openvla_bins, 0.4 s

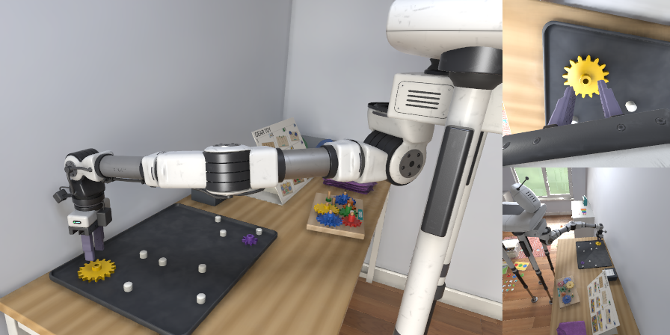R -387 205 859, -4 95 32, 8 -32 95, 36. Base. Camera 553, 5 -95 -32

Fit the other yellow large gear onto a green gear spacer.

127 132 129 128 128 128 83 128 128 128
